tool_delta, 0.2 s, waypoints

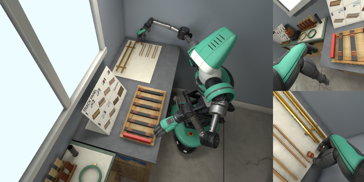R 50 1179 1557, 11 99 3, -99 11 3, 16, tips 15 25 124, 15 69 125, 6 44 74, -10 40 66, -21 39 59. L 166 1020 481, -1 100 1, 95 1 30, 96, tips 15 12 123, 21 -106 124, 4 -106 125, -13 -107 122, -28 -104 102. Base. Camera 2046, 0 80 60, 100 0 0

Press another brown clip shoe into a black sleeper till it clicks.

R501502520501502501501t500500500i500500500m500500500r500500500l500500500 L500500500 B500500500
